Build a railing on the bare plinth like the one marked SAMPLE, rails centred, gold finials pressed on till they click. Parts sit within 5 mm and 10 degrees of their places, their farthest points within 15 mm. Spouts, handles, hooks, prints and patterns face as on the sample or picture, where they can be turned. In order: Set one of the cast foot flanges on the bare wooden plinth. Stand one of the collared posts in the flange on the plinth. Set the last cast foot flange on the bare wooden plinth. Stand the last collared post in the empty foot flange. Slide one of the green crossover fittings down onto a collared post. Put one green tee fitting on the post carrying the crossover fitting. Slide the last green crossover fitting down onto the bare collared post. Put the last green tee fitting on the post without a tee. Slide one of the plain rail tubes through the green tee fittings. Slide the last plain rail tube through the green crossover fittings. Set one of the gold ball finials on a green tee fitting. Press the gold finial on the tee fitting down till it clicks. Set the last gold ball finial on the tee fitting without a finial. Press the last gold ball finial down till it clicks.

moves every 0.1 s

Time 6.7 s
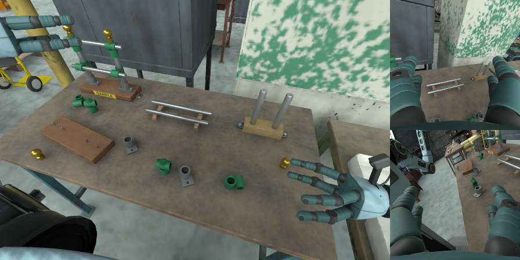C549 R557592294405515527531544584112t519434631i519566631m481566631r481434631e594612209 L431538354566516573575481437112t519566631i519434631m481434631r481566631e402597280

R500500499 L500499498t500499500i500501500m500501500r500499500
L506499499499502497500t500488500i500512500m500512500r500488500
L515499499496504491500
L529499500492508482500t500489500i500511500m500511500r500489500
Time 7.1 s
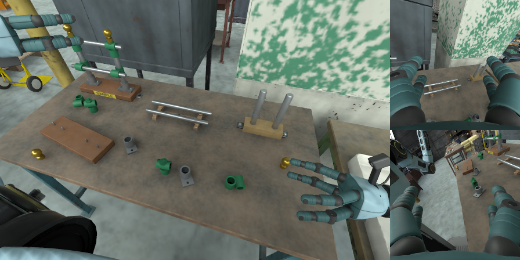C548 R557592294405515527531544584112t519434631i519566631m481566631r481434631e594612209 L433538354568515572573477436099t519557632i519442632m481442632r481558632e402598281

L541498500488513473500t500489500i500511500m500511500r500489500
L549497499484516464500t500489500i500511500m500511500r500489500
L551495498480518459500t500489500i500511500m500511500r500489500
L548493496476519456500t500489500i500511500m500511500r500489500
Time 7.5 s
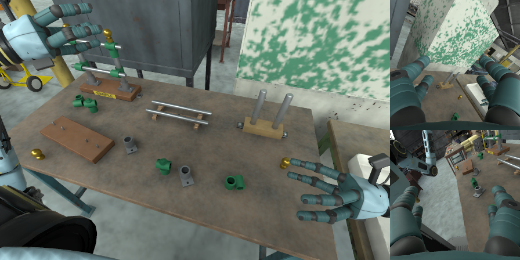C549 R557592294405515527531544584112t519434631i519566631m481566631r481434631e594612209 L450537354582496557543439433072t519543631i519455631m481455631r481545631e408602282

L542492495474519455500t500500499i500505500m500505500r500495500
L534491496472518456500t500491499i500514499m500514499r500486499
L527491498471518456500t500496500i500504500m500504500r500496500
L520492501470518457500t500498500i500501500m500501500r500499500
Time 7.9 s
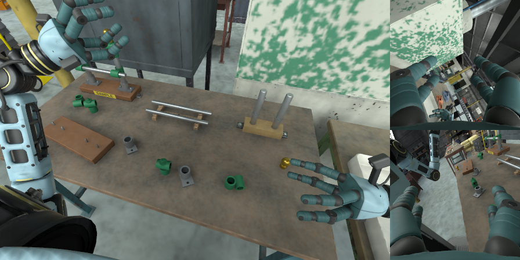C549 R557592294405515527531544584112t519434631i519566631m481566631r481434631e594612209 L461533353584469545491411455055t519536631i519464631m481464631r481536631e417609281

L514494504469517457500t500487498i500519496m500519496r500481496
L508496507468516458500t500499500i500500499m500500499r500500499
L503499510467516459500t500501500i500499500m500499500r500501500
L499503513467515459500t500506501
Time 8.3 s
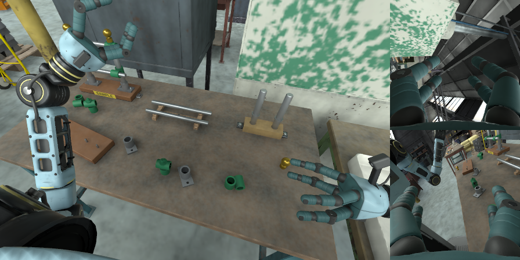C549 R557592294405515527531544584112t519434631i519566631m481566631r481434631e594612209 L464531355573449545448415489048t519533631i519469630m481469630r481531630e426615278

L496507516467515459500
L494511519466514459500
L492516521466513459500
L490522523466512459500
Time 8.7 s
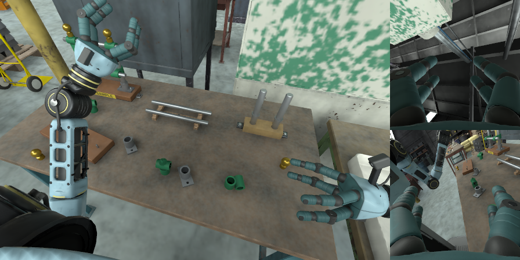C549 R557592294405515527531544584112t519434631i519566631m481566631r481434631e594612209 L461535363552438559415459531055t519536631i519464631m481464631r481536631e430618272

L489527524466511459500
L489532524466510460500
L490535523467509462500
L491540522467508462500
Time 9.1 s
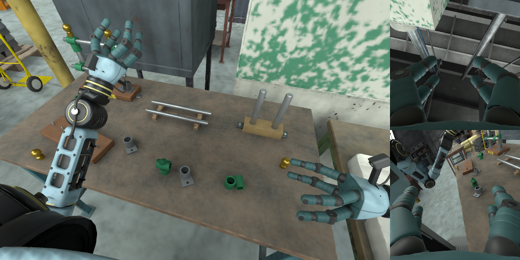C549 R557592294405515527531544584112t519434631i519566631m481566631r481434631e594612209 L458544371534443575412508547055t519536631i519464631m481464631r481536631e421615267

L491547522466507461500
R500499499 L492554521464506460500
L494560519463504459500
L496563515462503460500e487489503
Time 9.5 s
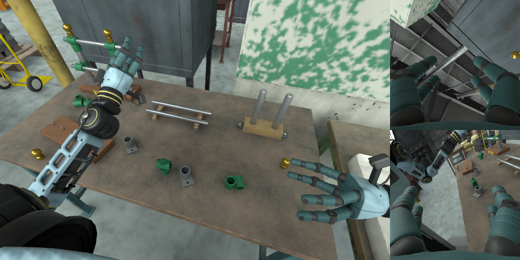C549 R557592294405515527531544584112t519434631i519566631m481566631r481434631e594612209 L455561379519464591433563539055t519536631i519464631m481464631r481536631e409607266

L497565511462501461500e492493504
L499566507463500462500e494495503
L500566502463498463500
L501565498463497464500
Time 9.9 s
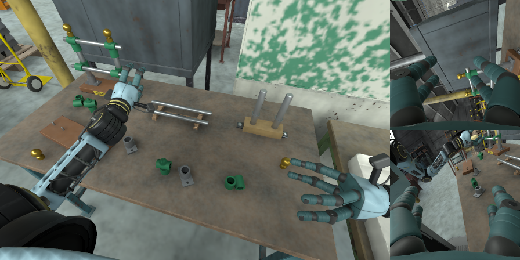C549 R557592294405515527531544584112t519434631i519566631m481566631r481434631e594612209 L454584382511499599470595504055t519536631i519464631m481464631r481536631e407606267

L501563493463496466500
L501560489463495467500
L500558485464494467500
L497554482463492468500
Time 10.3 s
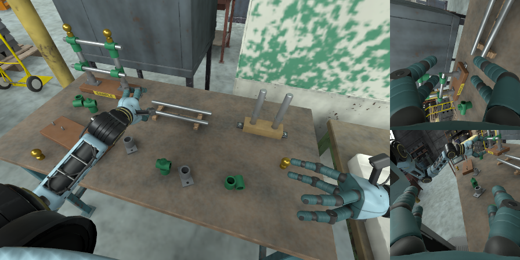C549 R557592294405515527531544584112t519434631i519566631m481566631r481434631e594612209 L454609379513539591514590459055t519536631i519464631m481464631r481536631e408607266

L494550479463491468500e499500498
L488543476463490468500
L482537474465490468500
L473530473468489468500
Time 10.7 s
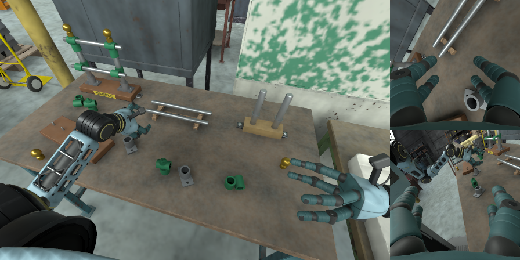C549 R557592294405515527531544584112t519434631i519566631m481566631r481434631e594612209 L450624371524567571548555432055t519536631i519464631m481464631r481536631e408607264

L467523473472489468500
L461516474477489470500
L458510475482490471500
L459507477488491475500
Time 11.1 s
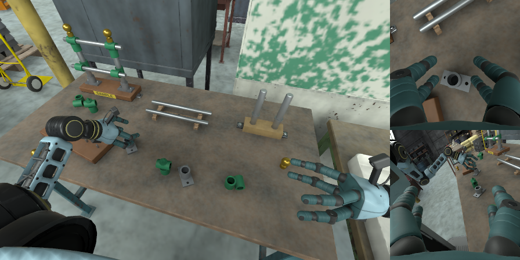C549 R557592294405515527531544584112t519434631i519566631m481566631r481434631e594612209 L440629363539572557567520429055t519536631i519464631m481464631r481536631e407607258

L463506479493492479500
L474504484496494486500
L486502491
L495500496
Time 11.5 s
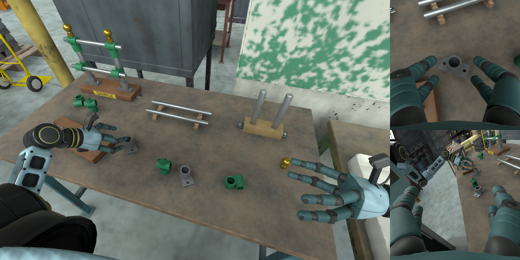C548 R558592294405515527531544584112t519434631i519566631m481566631r481434631e594612210 L430631358549567556575500433055t519536631i519464631m481464631r481536631e409608252

hold
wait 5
L500499498
hold
hold
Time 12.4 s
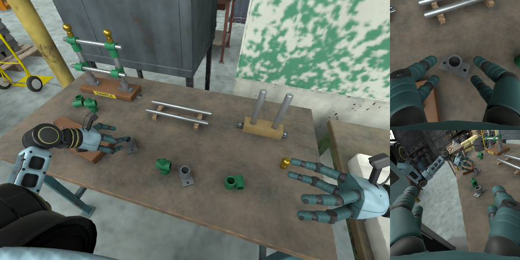C548 R557592294405515527531544584112t519434631i519566631m481566631r481434631e594612209 L430631357549567555575500434055t519536631i519464631m481464631r481536631e409607251

hold
L501500500
L505505505500500499500
L510511511
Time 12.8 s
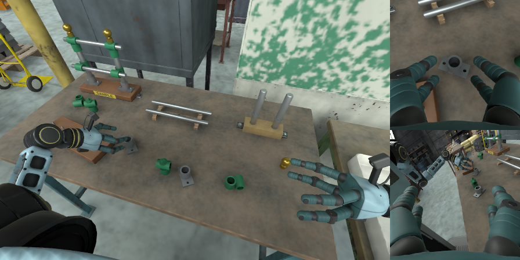C548 R558592294405515527531544584112t519434631i519566631m481566631r481434631e594612210 L431632358549567555575500433055t519536631i519464631m481464631r481536631e409608252

L514517516
L516521518
L516521517
L514518514
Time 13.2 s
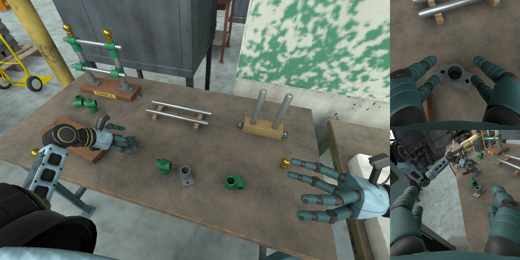C549 R557592294405515527531544584112t519434631i519566631m481566631r481434631e594612209 L436639364550567555575499433055t519536631i519464631m481464631r481536631e411610257

L509511509
hold
hold
hold
Lm500507500r500493500
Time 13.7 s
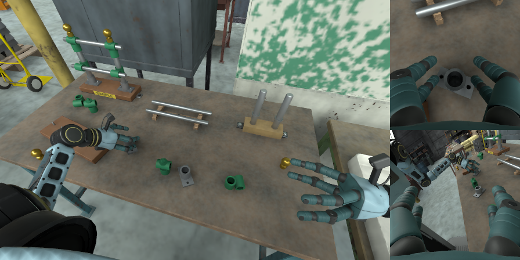C548 R557592294405515527531544584112t519434631i519566631m481566631r481434631e594612209 L438641366550567555575500434055t519536631i519464631m481464631r481536631e412610259

Lm500510501r500490501
Lm500518497r500482497
Lm500517496r500483496
Lm500517495r500483495
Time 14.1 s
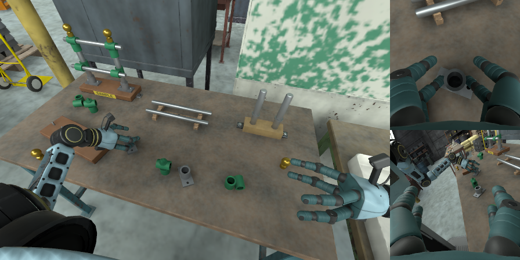C549 R557592294405515527531544584112t519434631i519566631m481566631r481434631e594612209 L438641366550567555575500434055t519536631i519464631m481477630r481523630e412610259

Lm500517495r500483495
Lm500517495
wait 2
L499492499r500483494
L495484501
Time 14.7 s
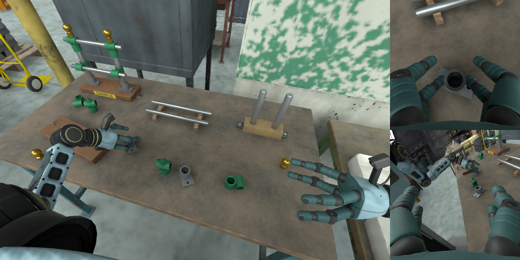C549 R557592294405515527531544584112t519434631i519566631m481566631r481434631e594612209 L438641366550567555575500434055t519536631i519464631m481477630r481523630e412610259

L485475505500498500500
L473470510500496500500
L461466514501494500500
L453465517501493500500
